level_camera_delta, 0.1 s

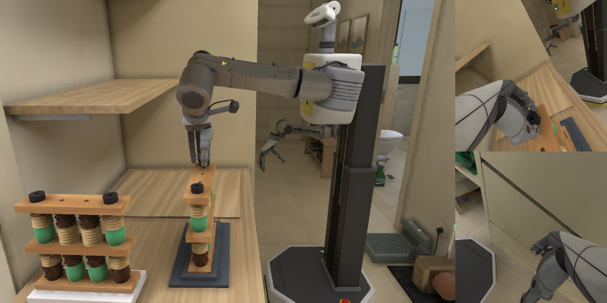R 249 608 1602, 38 93 0, -93 38 0, 104, tips 9 -10 133, 25 112 135, 7 113 135, -11 113 131. L -67 282 786, 0 100 0, 12 0 -99, 25, tips 15 -30 134, 26 -71 136, 7 -71 135, -12 -64 131. Base. Camera 1400, 0 31 95, 100 1 0

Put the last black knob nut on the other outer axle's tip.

R501500500500500500500i500500500m500500500r500500500 L501499499500451501501t500501500i500501500m500499500r500498500 B500500500
